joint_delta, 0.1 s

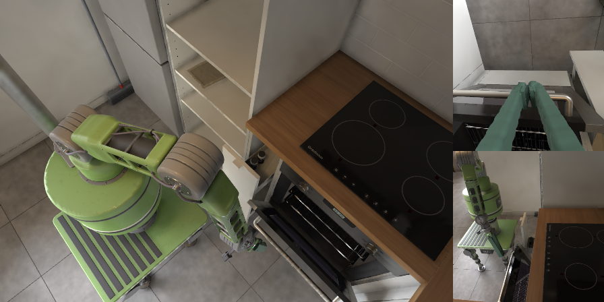R joints 71 60 107 -79 -14 4, 331 -525 730, 31 -16 -94, -6 98 -19, 0. Torso joints 40. Camera 66 -599 1947, 33 35 -88, 74 -67 1

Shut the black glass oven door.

R541590426431410559500
